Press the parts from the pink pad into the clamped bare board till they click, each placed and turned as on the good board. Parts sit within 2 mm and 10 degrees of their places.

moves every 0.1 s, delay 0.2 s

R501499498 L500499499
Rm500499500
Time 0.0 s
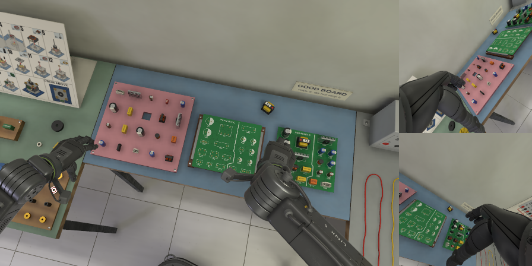C572 R538675290500600500543500590081t513490603i518589604m503590605r489590602l476588586e573622206 L425700296500600500457500410080t513510603i518411604m503410605r489410602l476412586e371682220

Ri498500500m500484499r500491501l500498501
Ri496500500m500463488r500464495l502480506 L501499498
Ri496500500m501453468r502447473l505455497
Ri497500500m502465463r502458456l506449473
Rm501485474l503469461
R500500499l502491469
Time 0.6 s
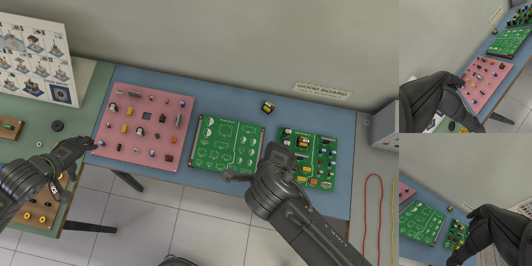C572 R538675289500600500543500590064t513490603i514589604m504544584r490542586l479553589e573622206 L425700296500600500457500410080t513510603i518411604m503410605r489410602l476412586e371682220

Rm500499495l500500489
Rm500500496r500500496l501500496
Rr500500498 B504502503
Rr500500498 B513508511
Rr500500499l500500499 B525516521
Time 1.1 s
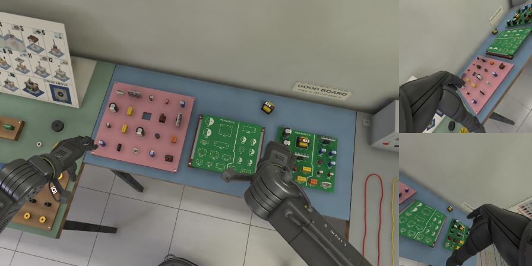C572 R538675290500600500543500590061t513489603i513589604m505536563r491533557l482532552e573622206 L425700296500600500457500410080t513510603i518411604m503410605r489410602l476412586e371682220

B537524531
Rr500500499 B546530539
R499501503 B551533543
B552534544
B550532542
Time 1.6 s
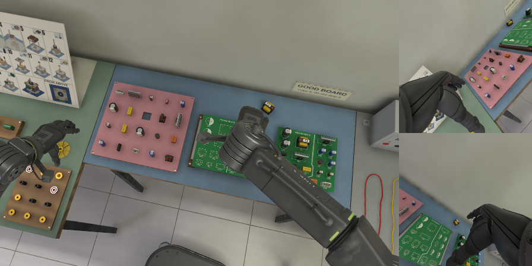C572 R523675314500600500534500594061t513489603i513589604m505537563r491533556l482533550e566622230 L410700309500600500466500406080t513510603i518411604m503410605r489410602l476412586e364681227

B543528537
B534522529
B522514519
hold
hold
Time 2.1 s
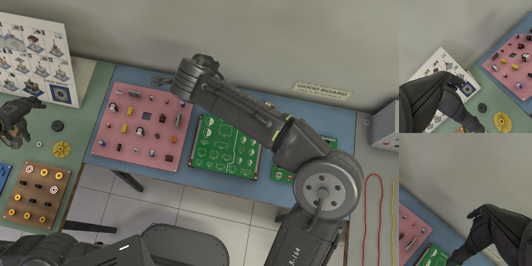C572 R498675344500600499521500598061t513489603i513589604m505537563r491533556l482533550e552622267 L387701324500600499479500402080t513510603i518411604m503410605r489410602l476412586e352682237

hold
hold
hold
hold
hold
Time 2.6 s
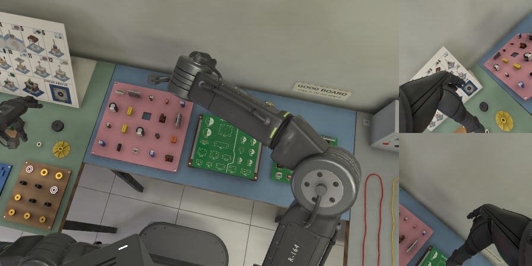C572 R498674344500600500521500598061t513489603i513589604m505537563r491533556l482533550e550622271 L387700324500600500479500402080t513510603i518411604m503410605r489410602l476412586e351682238

hold
hold
hold
hold
R503501500500499500500t500503501i500497501
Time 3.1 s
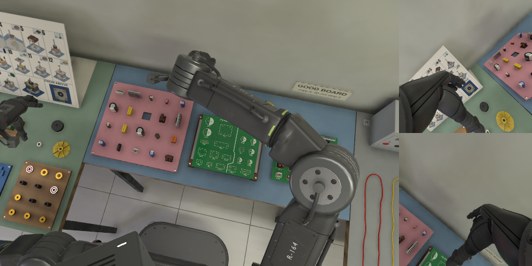C572 R497675344500600500521500598061t513489603i513589604m505537563r491533556l482533550e550622271 L386700324500600500479500402080t513510603i518411604m503410605r489410602l476412586e351682238

R508503500500497500500t500509501i500492501
R520510501500491500500t500511501i500489501
R532520504500485500500t500512500i500487500
R545532507500478500500t500511500i500488500
R555544509500473501500t500504500i500495500e555535494
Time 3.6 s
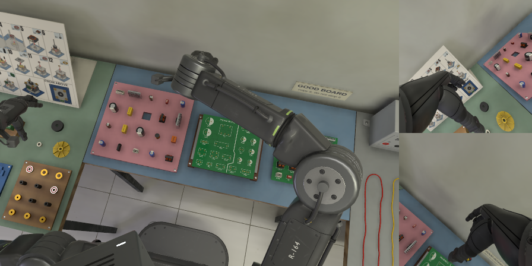C572 R500676345500600500516500599046t513499605i513579605m505537563r491533556l482533550e552623271 L386700324500600500479500402080t513510603i518411604m503410605r489410602l476412586e351682238

R561554510500471501500t501517499i501483499m501500498r500501498l500500498
R563562510501469501500t500501500i500498500m501500500r500501500l501500500
R564568509501469500500t500514498i501487498m500500499r500500499l500500499
R564572510501469500500t499496500i499506500m500500501r500500501l500500501
R565573510501469500500
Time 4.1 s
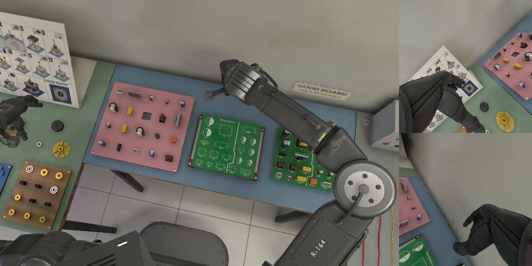C572 R520694349500600499481501598025t513513604i513564605m506537562r492534555l482533549e572636269 L386700324500600500479500402080t513510603i518411604m503410605r489410602l476412586e351682238

R565573511501469500500
R565571510501469500500
R563567510501470500500
R556560508501473500500e495555506
R546552506502477500500e488544512
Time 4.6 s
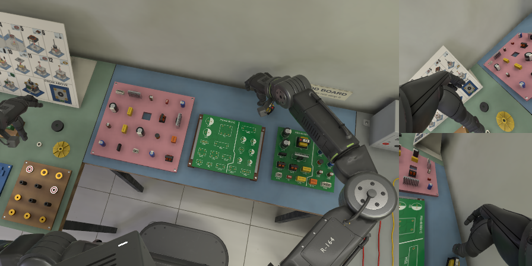C572 R544722353500600499443501582030t512510604i512568605m505537562r492534556l482533550e585661267 L386700324500600500479500402080t513510603i518411604m503410605r489410602l476412586e351682238

R530539504502484500500e487531510
R518528501
R508516500
hold
hold
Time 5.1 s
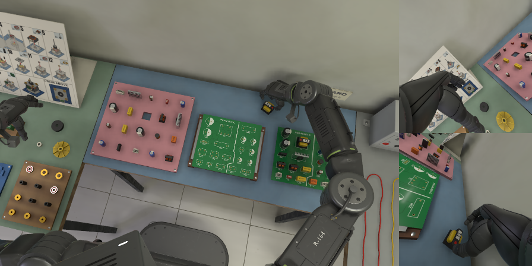C572 R559739356499600500425499566030t512510604i512568605m505537562r492534556l482533550e582678270 L386700324500600500479500402080t513510603i518411604m503410605r489410602l476412586e351682238

hold
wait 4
R500498498
hold
hold
hold
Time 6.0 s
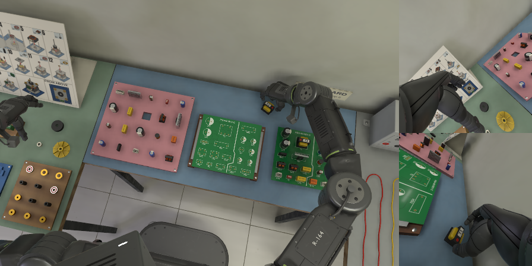C572 R559740356500600500425500566030t512510604i512568605m505537562r492534556l482533550e582679270 L386700324500600500479500402080t513510603i518411604m503410605r489410602l476412586e351682238

hold
R501504499
R501509500
R500511500
R500510500t500504500i500497500
R500507499t500506500i500495500
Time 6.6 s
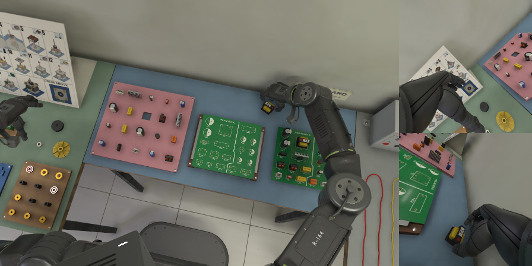C572 R559741356500600500425500566030t512510604i512568605m505537562r492534556l482533550e582680270 L386700324500600500479500402080t513510603i518411604m503410605r489410602l476412586e351682238

Ri500495500
R501503498t500505500i500495500
R501501499t500501500i500495500
Rt501502500i501498500
R500499499t501507499i501492499m500500498r500500498l500500499
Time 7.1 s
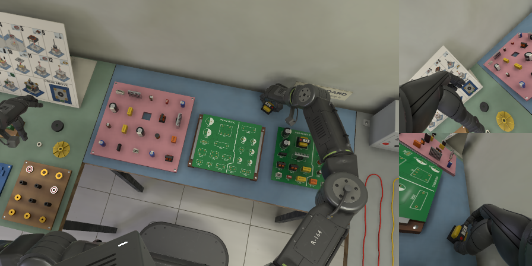C572 R559744356500600500425500566022t512515605i512563605m505537562r492534556l482533550e581682271 L386700324500600500479500402080t513510603i518411604m503410605r489410602l476412586e351682238

R500495498499501500500t501513497i501488497m500500497l501500498
R499489497499503500500t501514497i501487497r500500497
R495480496500511499500t501515497i502486497m500500497l501501498
R490473493500521499500r500500498l501500498
R484472489500533499500m500500497r500500498l500500498e518457485 Le500500501
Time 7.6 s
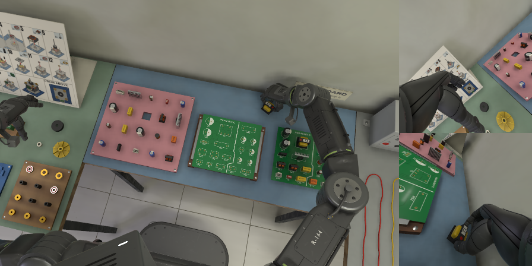C572 R559743356500600499426500567020t513516604i512562605m506537560r492534553l482533548e581681271 L386700324500600500479500402080t513510603i518411604m503410605r489410602l476412586e351682238

R479476486500542500500r500500498l500500498
R476485483500547501500e504450494
R475492483501548502500m500500498r500500498l500500498e498463499
R474496483501550502500
R474497484502552501500
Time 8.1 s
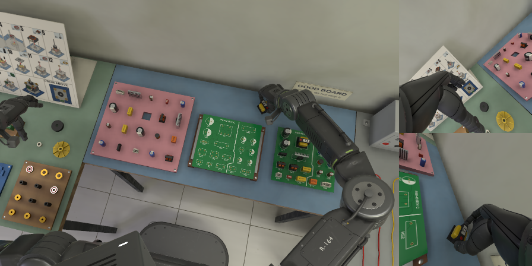C572 R553734352502600498463502593020t513516604i513562605m506537556r492534551l482533545e587666266 L386700324500600500479500402080t513510603i518411604m503410605r489410602l476412586e351682238

R474497485502555501500m500501498r500501498l500501499
R474497485503556500500e475499524
R473497485502557500500e467497529
R473498484501557499500e458493533
R473498484501557499500e446485536
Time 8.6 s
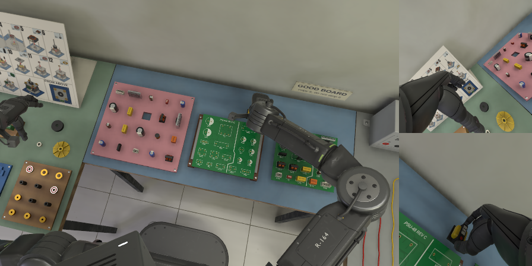C572 R543734346500600499530501595021t513516604i513562605m506538553r492534548l482534543e583660269 L386700324500600500479500402080t513510603i518411604m503410605r489410602l476412586e351682238

R473499483500557499500e436476535
R474499483500557499500e428472532
R474498482499557499500e425474527
R474498482499556499500e423477521
R474498483499555499500e424481515
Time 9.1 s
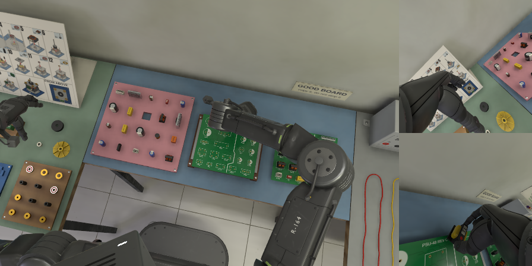C572 R532734340499600500586501550021t513516604i513562605m506538553r492535548l482534543e564654282 L386700324500600500479500402080t513510603i518411604m503410605r489410602l476412586e351682238

R476500485500548499500e431488511
R480503488500539499500e445497508
R485506492500527500500e463503505
R492509494
R496507497
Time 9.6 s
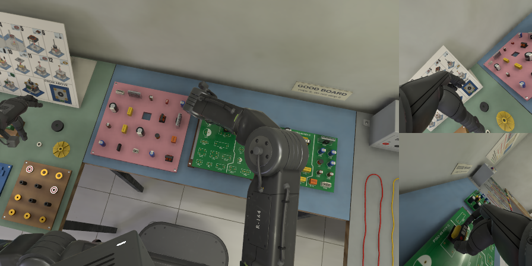C572 R524735335500600500599500489021t513516604i513562605m506538553r492535548l482534543e538647288 L386700324500600500479500402080t513510603i518411604m503410605r489410602l476412586e351682238

R499505498499503500500
hold
hold
hold
hold
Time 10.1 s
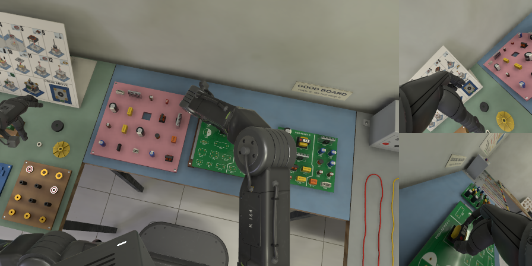C572 R522737334500600499598500480021t513516604i513562605m506538553r492535548l482534543e533649289 L386700324500600500479500402080t513510603i518411604m503410605r489410602l476412586e351682238

R500500499500501500500
R500500499500502499500e493501500
R500501499
R500502499
R500503499
R501504499
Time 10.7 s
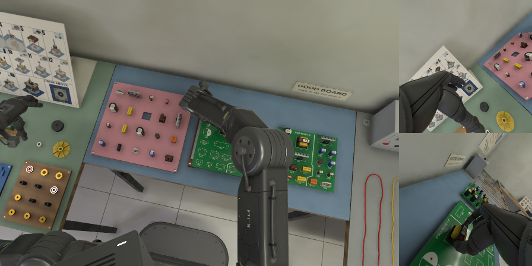C572 R522738334501600499598499478021t513516604i513562605m506538553r492535548l482534543e532649289 L386700324500600500479500402080t513510603i518411604m503410605r489410602l476412586e351682238

hold
hold
hold
R501502498t503523494i502477494r500501500l500501500
R501503498t504534487i504468487
R501506498t505535487i505467487
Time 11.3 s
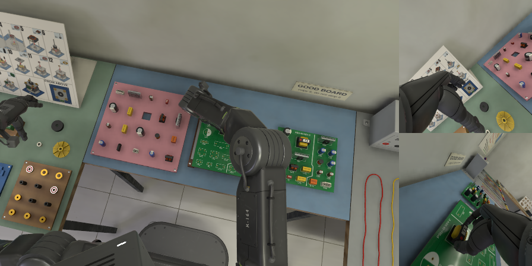C572 R522739334501600499597499478021t512516604i513562605m506538553r492535548l482534543e531650289 L386700324500600500479500402080t513510603i518411604m503410605r489410602l476412586e351682238

R500508499i505467486r500501499
R501511499i505466486
R501513499l500500499e502513503
hold
Rt504535487
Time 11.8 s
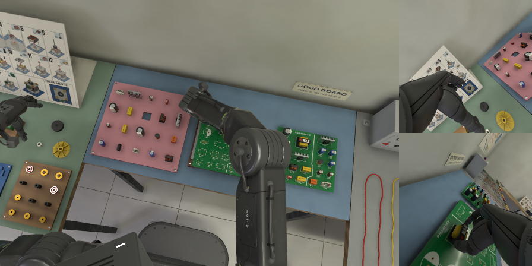C572 R522739334501600500597498478019t513517604i513561605m506538553r492536547l482535543e531651289 L386700324500600500479500402080t513510603i518411604m503410605r489410602l476412586e351682238

hold
hold
R501505498t503527491i505474491
R501499498t501510498i502491498e497496499
R501493498t500499500i499500500e496492498
R501488499i498501500e496488497
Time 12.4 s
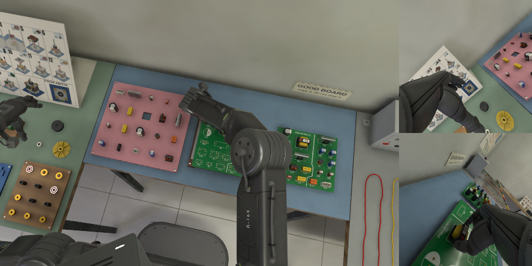C572 R522740334502600500598498478019t512517604i513561605m506538553r492536547l481535542e532652289 L386700324500600500479500402080t513510603i518411604m503410605r489410602l476412586e351682239

R501477498500498500500t500499500i499501500e501481494
R503464495501495501500t500499500i500502500e506470490
R507452490501486501500t500495500i500505500m500500501r500500501l500500501e520459484
R512443485501475501500m500499504r500499504l500499503
R517435480500464501500t500497500i500503500m500499506r500499503l501498503
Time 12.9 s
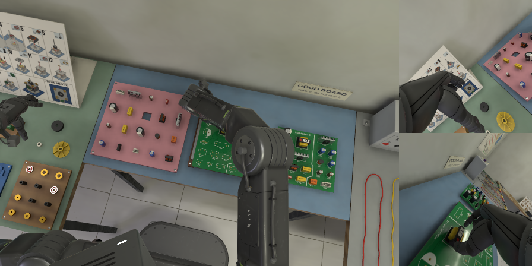C572 R522734334501600499598499479023t513515604i512564605m506538553r492536547l481535542e532646288 L386700325500600500479500402080t513510603i518411604m503410605r489410602l476412586e351682238

R521428475500456501500m500499506r500498505l500499503
R523423472499451500500m500500505r500500503l500500502
R523420470499448500500r499500503l500500501e557444429
R523420470500447500500r500500502l500500501e562456422
R523421470500447500500r500500502l500500501e566471417
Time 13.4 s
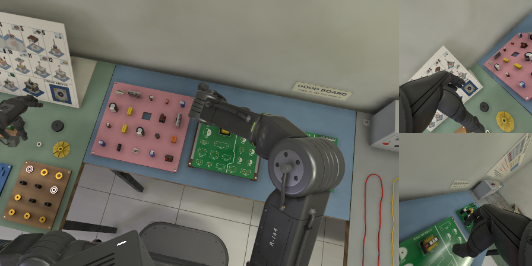C572 R528710327500600500597500523029t512510604i512568605m506536560r492534552l481534546e547624274 L386700324500600500479500402080t513510603i518411604m503410605r489410602l476412586e351682238

R523424470500447500500e575494420
R523429470500447499500m500500501r500499501l501499503e579517426
R524436470500447499500r500499501e579538437
R525445471500448499500e570547445
R524456474500453500500
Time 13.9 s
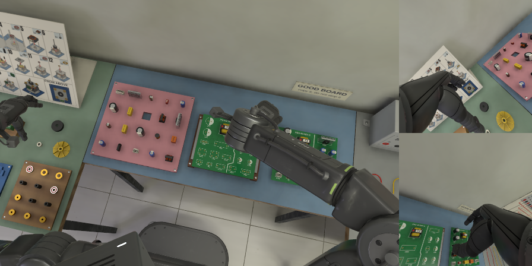C572 R537678315500600500554500584029t513510604i512568605m506537562r492534555l482533549e579616239 L386700324500600500479500402080t513510603i518411604m503410605r489410602l476412586e351682238

R521467477500459500500
R516480483500470500500
R510489489500480500500
hold
R502498497
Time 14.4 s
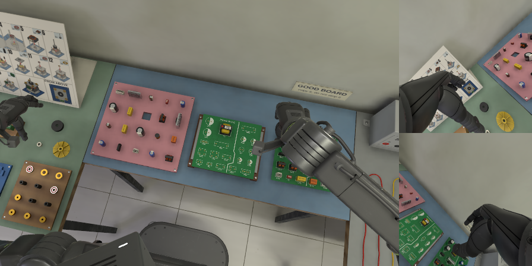C572 R545664307500600500504500600029t513510604i512568605m506537563r492534556l482532550e594629227 L386700324500600500479500402080t513510603i518411604m503410605r489410602l476412586e351682238

hold
hold
R501500498
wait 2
Li499500500m500506500r500501500
Li498500500m500528495r500517501l501507503
Li496500500m501547477r501544490l503531505
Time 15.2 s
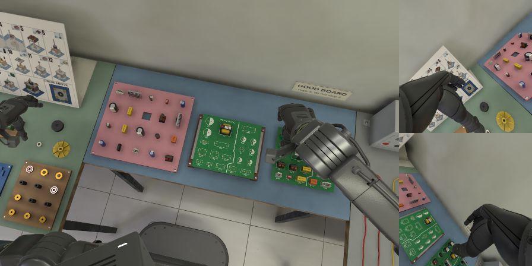C572 R546663305500600500495500600029t513510604i512568605m506537563r492534556l482532550e596632225 L386700324500600500479500402080t513510603i518411604m503410605r489410602l476412586e351682238

Li496500500m502542464r502553464l506551488
Lm503523467r502536457l505545464
Lm501507483r501512469l504521461
Lm500502494l500503477
Lm500500495r500500497l500499493
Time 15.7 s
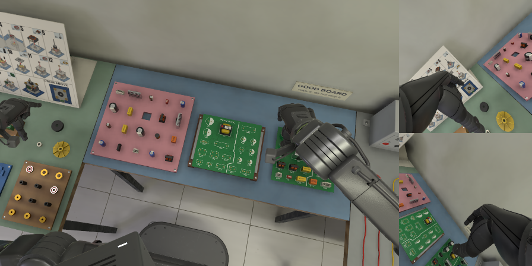C572 R546663305500600500495500600029t513510604i512568605m506537563r492534556l482532550e596632225 L386700324500600500479500402061t513510603i513412604m505462572r491466571l482464574e351682238

Lr500499496l500500498 B500499500
B501493500
Ll500500499 B502481500
B504466500
B505453499
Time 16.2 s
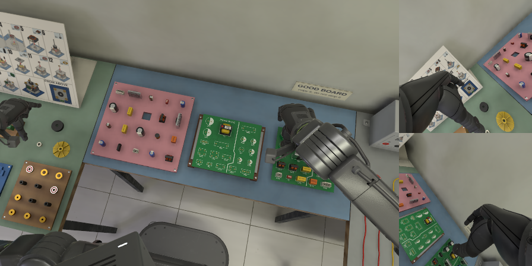C572 R546663305500600500495500600029t513510604i512568605m506537563r492534556l482532550e597632225 L387700324501600500479500402060t513511603i513412604m505463562r491466556l482467551e352682238

B507444499
B507438499
B508436500
B507437499
B507443499
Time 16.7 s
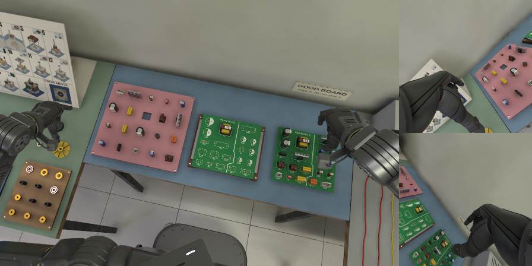C572 R575663303500600500495500600029t513510604i512568605m506537563r492534556l482532550e627632222 L415700322500600500479500402060t513511603i513412604m505463562r491466556l482467550e382682236

B505451499
B504463500
B503477500
hold
hold
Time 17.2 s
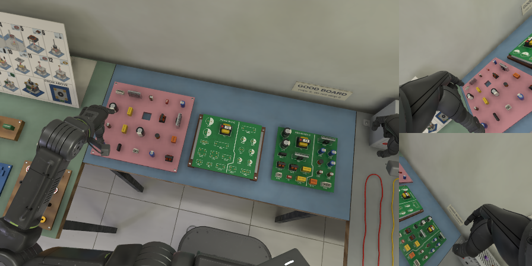C572 R600663300500600500495500600029t513510604i512568605m506537563r492534556l482532550e648632220 L440700320500600500479500402060t513511603i513412604m505463562r491466556l482467550e403682234

hold
hold
hold
hold
hold
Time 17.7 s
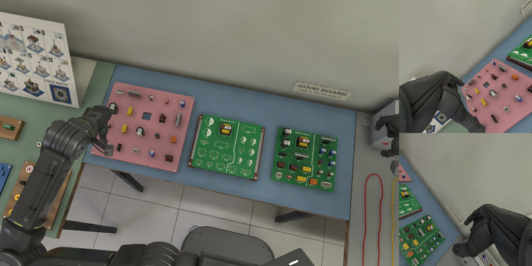C572 R600663300500600500495500600029t513510604i512568605m506537563r492534556l482532550e650632220 L440700320500600500479500402060t513511603i513412604m505463562r491466556l482467550e405682234

hold
hold
hold
L503500500
L506502501500500499500
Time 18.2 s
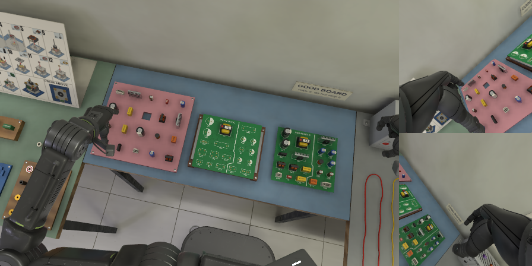C572 R600663300500600500495500600029t513510604i512568605m506537563r492534556l482532550e650632220 L441700320500600500479500402060t513511603i513412604m505463562r491466556l482467550e405682234

L509505502500501498500e501506505
L513507503500501497500e502508508
L517508505500501496500e502510510
L521510506499502496500e503510515
L526511507499502495500e503510516
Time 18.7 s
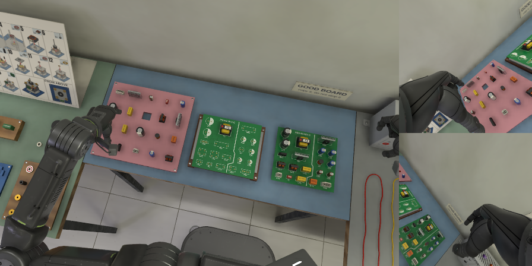C572 R600663300500600500495500600029t513510604i512568605m506537563r492534556l482532550e650632220 L444702321502600500478500402060t513511603i513412604m505463562r491466556l482467550e405683236

L530512508499503495500e504510519
L534512508500503495500e505510521
L537512509500504496500e505509523
L540511508500504496500e506507525
L541510508500504497500e507504528
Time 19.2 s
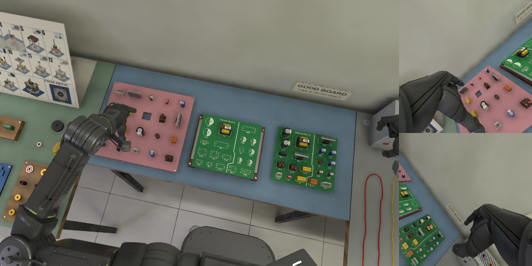C572 R600663300500600500495500600029t513510604i512568605m506537563r492534556l482532550e650632220 L453706323508600498476500403060t513511603i513412604m505463562r491466556l482467550e406686241

L542509506500504497500e507502527
L541508505500504498500e507500527
L539508504500504499500e507497527
L536508503501504500500e507495525
L532507502501503502500e506491524
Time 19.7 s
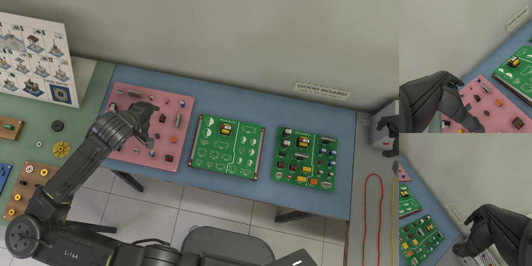C572 R600663300500600500495500600029t513510604i512568605m506537563r492534556l482532550e650632220 L470710327511599497470500405060t513511603i513412604m505463562r491466556l482467550e409687253

L528507501501502502500e505488521
L523507500501501503500e504483519
L518507499501500503500e503483515
L513507498501499504500e501480512
L508507498501498504500e501483509
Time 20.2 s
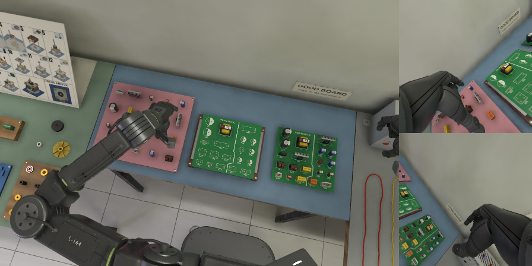C572 R601663300500600500495500600029t513510604i512568605m506537563r492534556l482532550e650632219 L480713328509600497467500406060t513511603i513412604m505463562r491466556l482467550e411684261

L504508497501497504500e501484507
L500508497501496503500e500484504
L497508497501496503500e498485501
L495507497501496502500e497485499
L494507497501496502500e498488499
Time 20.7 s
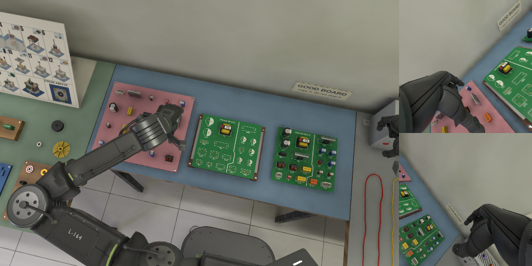C572 R601663300500600500495500600029t513510604i512568605m506537563r492534556l482532550e650632219 L484716328503600498469499405060t513511603i513412604m505463562r491466556l482467550e412677264

L493506497501496502500e498491498
L493506497501496502500e498492499
L494505497500496501500e499494499
L494504497500496501500e499495499
L495503498e499496499
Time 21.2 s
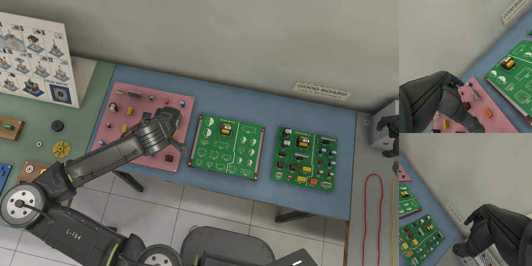C572 R601663300500600500495500600029t513510604i512568605m506537563r492534556l482532550e650632219 L481719327501600500475500403060t513511603i513412604m505463562r491466556l482467550e411673263

L496502498500498500500e499497500
Le499498499
hold
hold
hold
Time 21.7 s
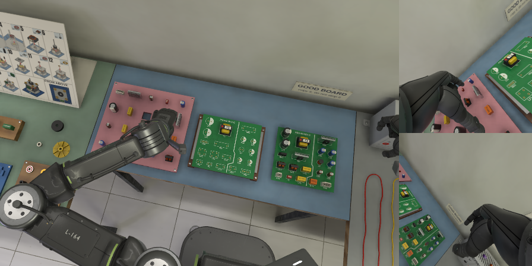C572 R601663300500600500495500600029t513510604i512568605m506537563r492534556l482532550e650632219 L479720327500600500478500402060t513511603i513412604m505463562r491466556l482467550e410671262

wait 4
L500499498
hold
hold
hold
L500500499t500498501i500502501
L500503499t500493501i500508501
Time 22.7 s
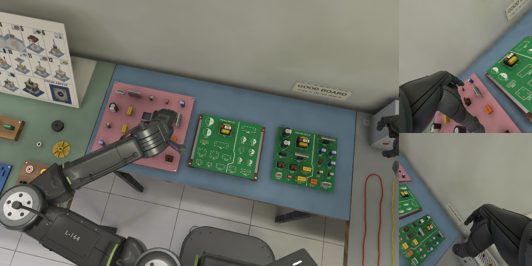C572 R601663300500600500495500600029t513510604i512568605m506537563r492534556l482532550e650632219 L479720326500600500478500402060t513511603i513412604m505463562r491466556l482467550e410671262

L500511499t500488501i500512501
L500519499t500488501i500512500
L500529499i500511500
L500536499t500496499i500511500
L500539499t500497498i500512500
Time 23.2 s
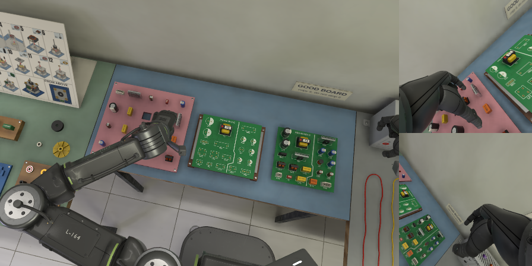C572 R601663300500600500495500600029t513510604i512568605m506537563r492534556l482532550e650632219 L479725326500600500478500402038t513497606i513428605m505463562r491466556l482467550e410672263

L500538498t500492499i500505500
L500532498t500490500i500505500
L500525498t500489500
L500515499t500497500i500506499
Lt501487498i502516496m500500498r500500498l500500498
